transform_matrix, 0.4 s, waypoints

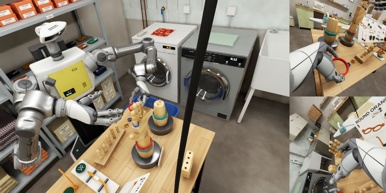R 658 -14 324, -10 95 -28, 95 0 -32, 104, tips 9 -10 133, 25 112 135, 7 113 135, -11 113 131. L 489 195 50, 4 -78 -63, -100 -8 3, 45, tips 12 -8 134, 17 -91 136, 7 -47 71, -11 -45 63. Base. Camera 1120 -190 728, -62 45 -65, 67 74 -12
right matrix: 0.303 0.948 -0.098 0.658 0.299 0.003 0.954 -0.014 0.905 -0.318 -0.282 0.324; gripper: 0.104; thumb: 0.009 -0.010 0.133; index: 0.025 0.112 0.135; middle: 0.007 0.113 0.135; ring: -0.011 0.113 0.131
left matrix: 0.070 -0.997 0.040 0.489 -0.627 -0.075 -0.776 0.195 0.776 0.029 -0.630 0.050; gripper: 0.045; thumb: 0.012 -0.008 0.134; index: 0.017 -0.091 0.136; middle: 0.007 -0.047 0.071; ring: -0.011 -0.045 0.063
base: 0.000 0.000 0.000

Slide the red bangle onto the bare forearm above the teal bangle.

right matrix: 0.302 0.948 -0.098 0.658 0.298 0.004 0.955 -0.014 0.906 -0.318 -0.281 0.324
left matrix: 0.124 -0.986 0.108 0.534 -0.620 -0.162 -0.767 0.197 0.775 0.028 -0.632 0.126; gripper: 0.030; thumb: 0.014 -0.031 0.132; index: 0.018 -0.069 0.134; middle: 0.007 -0.048 0.067; ring: -0.011 -0.045 0.061
